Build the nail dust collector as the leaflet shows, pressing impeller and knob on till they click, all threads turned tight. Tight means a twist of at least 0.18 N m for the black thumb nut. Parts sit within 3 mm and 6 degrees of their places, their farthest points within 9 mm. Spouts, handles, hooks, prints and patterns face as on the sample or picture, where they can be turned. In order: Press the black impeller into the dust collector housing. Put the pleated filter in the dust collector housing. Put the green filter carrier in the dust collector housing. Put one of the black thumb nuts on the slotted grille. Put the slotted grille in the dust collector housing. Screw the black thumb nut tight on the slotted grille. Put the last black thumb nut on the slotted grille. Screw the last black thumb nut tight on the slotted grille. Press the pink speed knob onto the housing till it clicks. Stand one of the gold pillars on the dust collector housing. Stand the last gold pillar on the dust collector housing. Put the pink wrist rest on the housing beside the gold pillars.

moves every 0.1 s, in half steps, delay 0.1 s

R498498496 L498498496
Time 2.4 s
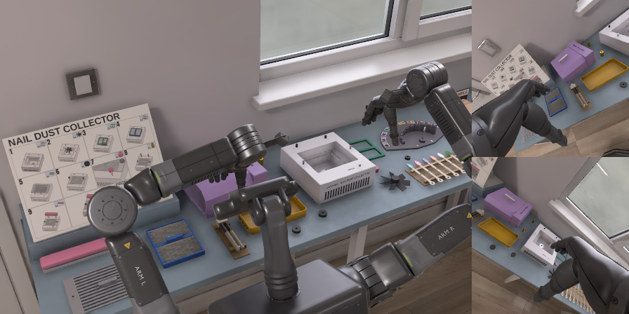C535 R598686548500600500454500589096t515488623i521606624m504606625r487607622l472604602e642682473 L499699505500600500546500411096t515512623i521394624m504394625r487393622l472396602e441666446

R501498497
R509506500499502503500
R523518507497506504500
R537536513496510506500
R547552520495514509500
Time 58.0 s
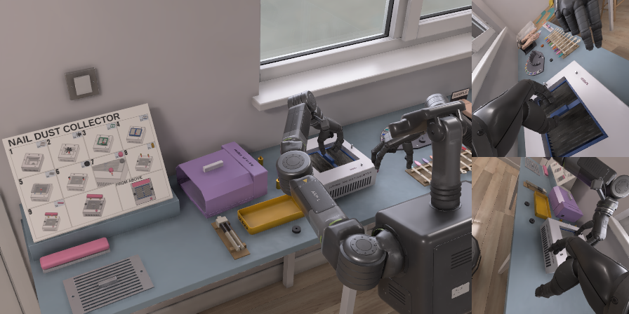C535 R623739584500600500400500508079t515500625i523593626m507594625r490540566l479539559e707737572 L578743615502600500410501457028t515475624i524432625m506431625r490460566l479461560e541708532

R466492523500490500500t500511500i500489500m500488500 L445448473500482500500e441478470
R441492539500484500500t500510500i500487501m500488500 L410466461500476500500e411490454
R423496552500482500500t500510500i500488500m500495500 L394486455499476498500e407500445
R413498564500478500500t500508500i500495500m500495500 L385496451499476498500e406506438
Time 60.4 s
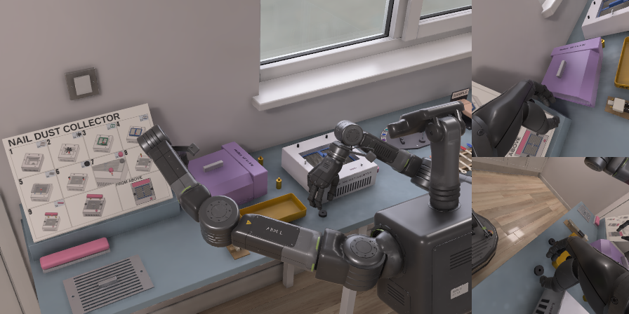C535 R568757563500600500424500435041t515519625i523575626m506575625r490540566l479539559e652745576 L456735564501600501479501402029t515475624i524431625m506431625r490460566l479461560e493704481

L418496408498476501500e492492460
L432496399500476500500
L440496393500476500500
L447498390501476502500
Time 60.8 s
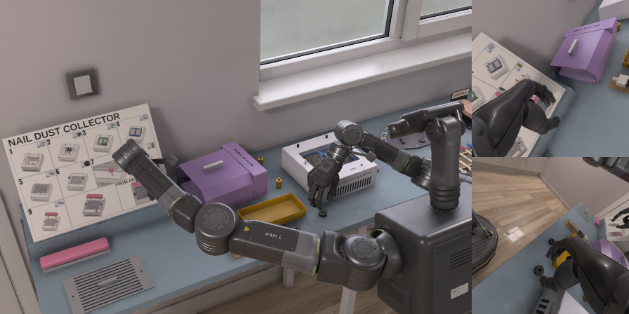C535 R568757563500600500424500435041t515519625i523575626m506575625r490540566l479539559e652745576 L440735547501600500495500400029t515475624i524431625m506431625r490460566l479461560e491703474

L449496389499476503500
L449496389498476501500
L449496389500478500500
L449498389500478500500
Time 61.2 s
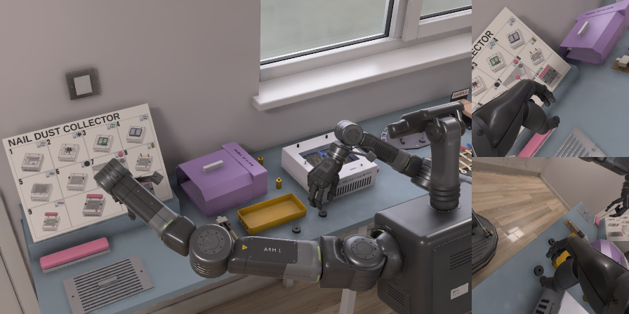C535 R568757563500600500424500435041t515519625i523575626m506575625r490540566l479539559e652745576 L429735526501600500511500401029t515475624i524431625m506431625r490460566l479461560e488705458

L448500387500476500500
L451512393498474501500
L455530397498472501500
L466560419498472501500e506518448
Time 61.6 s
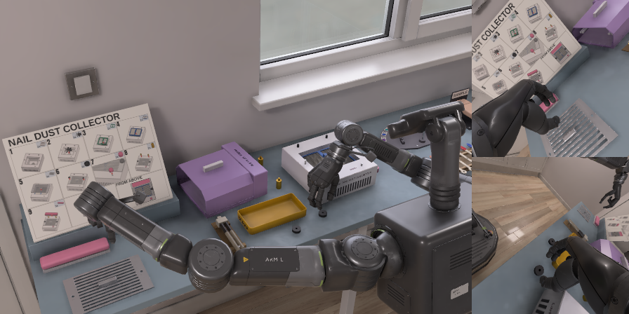C535 R568757563500600500424500435041t515519625i523575626m506575625r490540566l479539559e652745576 L418737504501600500527500404029t515475624i524431625m506431625r490460566l479461560e488706448

L475582443500472500500
L488584470501478502500
L498566487501484502500
L504534498
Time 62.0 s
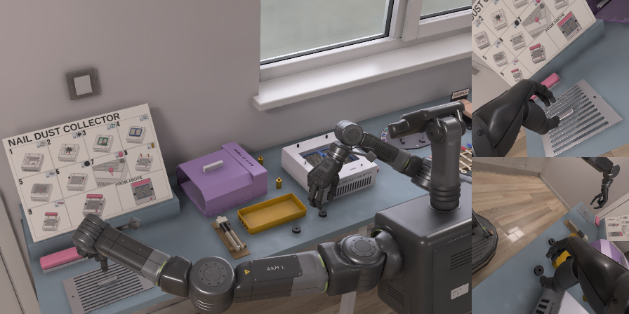C535 R568757563500600500424500435041t515519625i523575626m506575625r490540566l479539559e652745576 L413752495500600500543500410029t515475624i524431625m506431625r490460566l479461560e490711438

L504510500500496500500
hold
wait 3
L504496500
R504498500 L506496504
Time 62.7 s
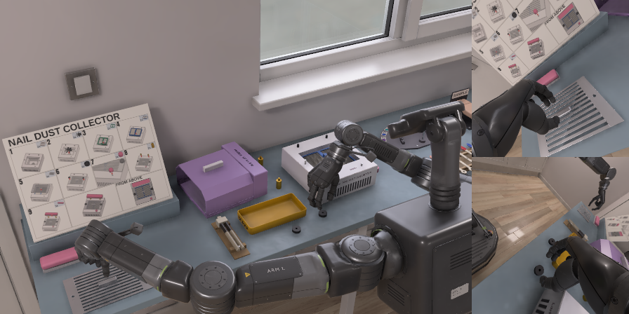C535 R568757563500600500424500435041t515519625i523575626m506575625r490540566l479539559e652745576 L413755495500600500546500411029t515475624i524431625m506431625r490460566l479461560e490712436

hold
hold
hold
R502518499
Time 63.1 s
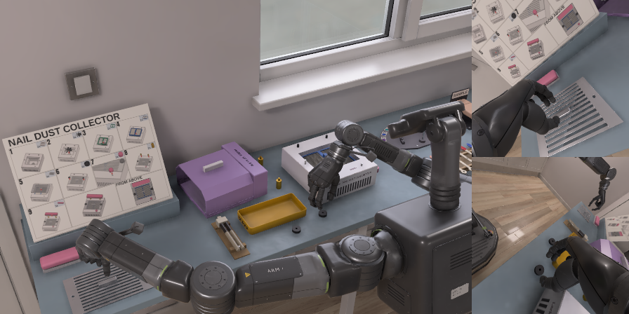C535 R568757563500600500424500435041t515519625i523575626m506575625r490540566l479539559e652745576 L413755495500600500546500411029t515475624i524431625m506431625r490460566l479461560e490712436

R503536501
R503546501
R503540501
R502532499
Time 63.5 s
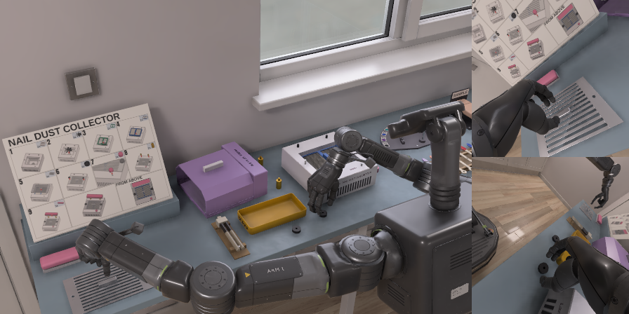C535 R568764563500600500424500435041t515519625i523575626m506575625r490540566l479539559e653748575 L413755495500600500546500411029t515475624i524431625m506431625r490460566l479461560e490712436

R504526498
R502514499
hold
hold
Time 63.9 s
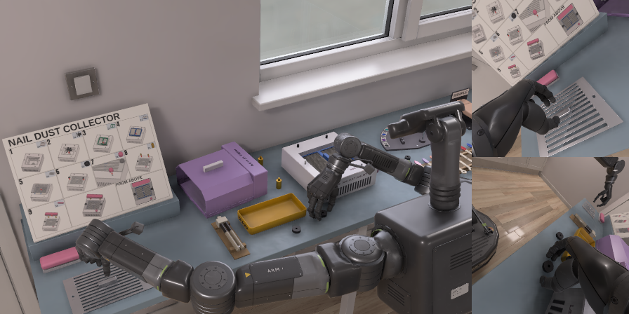C535 R568769563500600500424500435041t515519625i523575626m506575625r490540566l479539559e655750574 L413755495500600500546500411029t515475624i524431625m506431625r490460566l479461560e490712436

hold
Rt500506500i500494500m500495500
hold
Rt500506500i500494500m500495500
Rt500506500i500494500m500495500
Rt500505500i500494500m500495500
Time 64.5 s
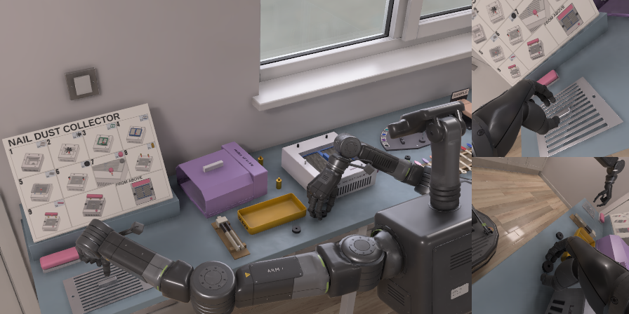C535 R568769563500600500424500435031t515524625i523569626m506571625r490540566l479539559e655750573 L413755495500600500546500411029t515475624i524431625m506431625r490460566l479461560e490712436

Rt500506500i500494500m500495500
Rt500506500i500494500m500495500
Rt500501500i500499500m500495500
Rt500506498i500496499m500498499
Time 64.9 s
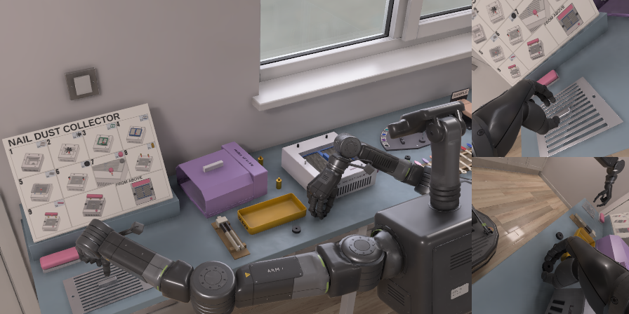C535 R568768563500600500424500435021t515528625i524564626m506565626r490540566l479539559e655750574 L413755495500600500546500411029t515475624i524431625m506431625r490460566l479461560e490712436

Rt501515495i499493497m500495497r500500498l500500499
Rt502523492i499489496m499492496r500500497l501500497
Rt503524492i498488496m499490496
Rt503522493r500500497
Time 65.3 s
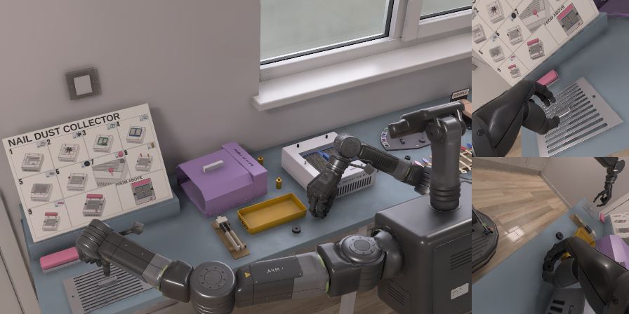C535 R568769563500600500424500435018t515530624i524563625m506565625r490540564l479539558e655750574 L413755495500600500546500411029t515475624i524431625m506431625r490460566l479461560e490712436

Rm500489496r500500497l501500498
Rl500500498
Rr500500497l500500498
Rl500500498
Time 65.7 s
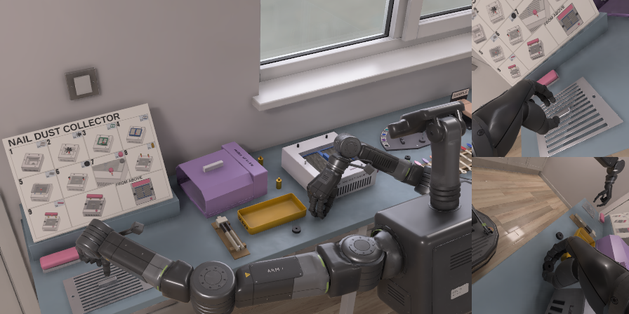C535 R568769563500600500424500435018t515531624i524562625m506564625r490540561l479540555e655750573 L413755495500600500546500411029t515475624i524431625m506431625r490460566l479461560e490712436

Rr500501497l500501498 L504500498
L504516498
L504536498
Rr500501499l500501498 L502548499
L502548499
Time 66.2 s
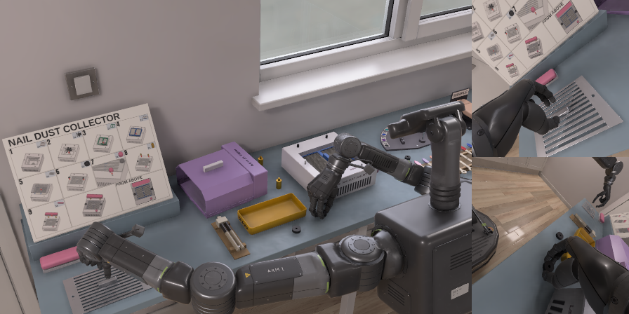C535 R568768563500600500424500435018t515531624i524562625m506564625r490541558l479540553e655750573 L414758495500600500546500411029t515475624i524431625m506431625r490460566l479461560e490713436

L502538499
Rr499501499 L502528499
L502514499
hold
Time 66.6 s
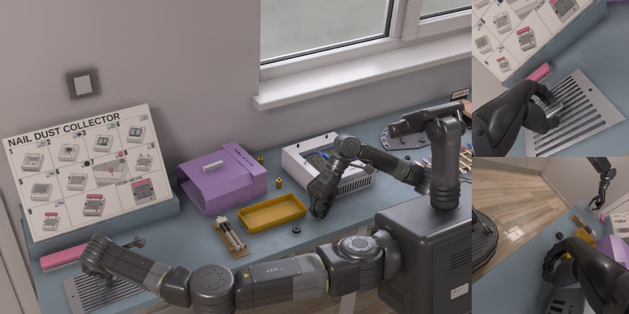C535 R568769563500600500424500435018t515531624i524562625m506564625r490541557l478541551e655750573 L413767495501600500546500411029t515475624i524431625m506431625r490460566l479461560e490714436

hold
Lt500497500i500502500m500503500
Lt500495500i500505500m500505500
hold
Lt500495500i500505500m500505500
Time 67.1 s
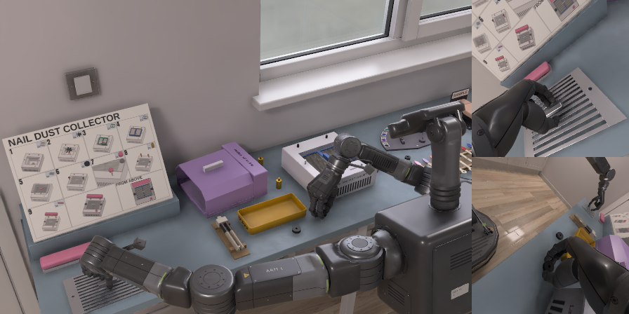C535 R568769563500600500424500435018t515531624i524562625m506564625r490542556l478541551e655750573 L413768495500600500546500411025t515474624i524433625m506434625r490460566l479461560e490715436

Lt500496500i500505500m500505500
Lt500496500i500505500m500505500
Lt500496500i500505500m500505500
Lt500495500i500505500m500505500
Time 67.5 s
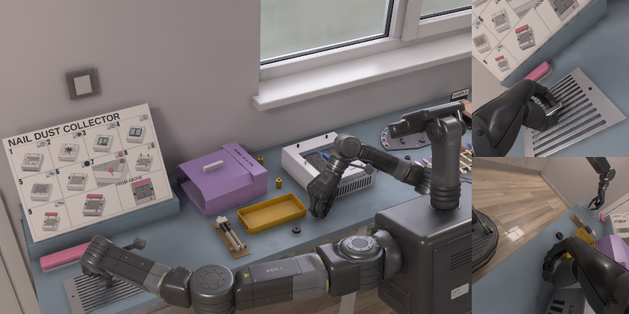C535 R568769563500600500424500435018t515531624i524562625m506564625r490542556l478541551e655750574 L413768495501600500546500411015t515469624i524440625m506440625r490460566l479461560e490715436

Lt500495500i500501500m500500499
Rt504522492m499489495r500501499 Lt500499500i500501500m500501500
L504498498t501487496i498506498m500506497r500500499l500500499
Lt502475490i497514495m499514494r500500497l500500497
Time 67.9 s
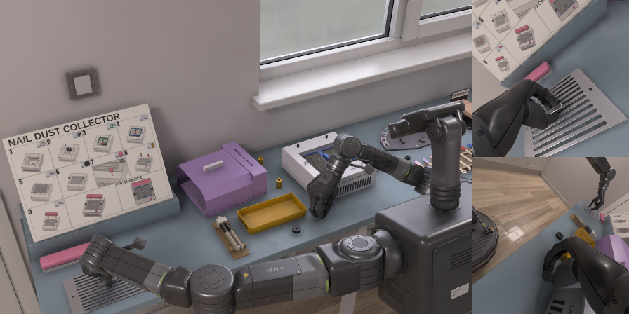C535 R568769563500600500424500435018t515531624i524562625m506564625r490542556l478541551e655750574 L413768495500600500546500411010t515466625i524441626m506441625r490460566l479461560e490715436

Lt504467484i496518492m499517491l501500497
Lr500500497
Lt504467483i497518492m499517491r500500497l501499498
Lt504467484l500500498
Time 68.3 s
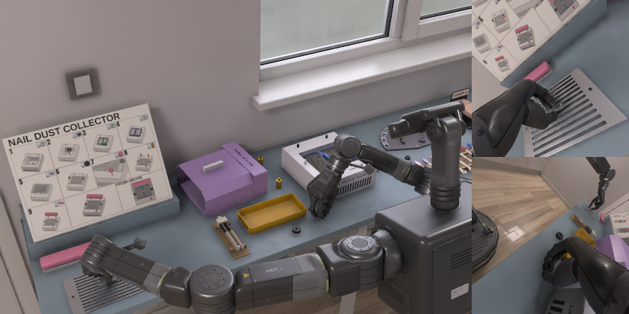C535 R568769563500600500424500435017t516531624i524563626m506564625r490543556l478541551e655750573 L413768495501600500546500411006t515464624i522443625m507443625r491460563l479461557e490715436

Lr500500497l500500498
Lr500500497l500500498
Li495517493l501501499
Rt502521493i498488496m500490496
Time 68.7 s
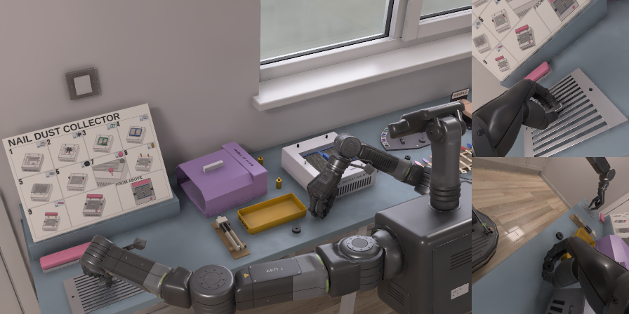C535 R568768563500600500424500435017t516531624i524563626m506564625r490543556l478541551e655750574 L413768495500600500546500411006t515465624i525444625m504444625r491460560l479460554e490715436

hold
hold
hold
hold
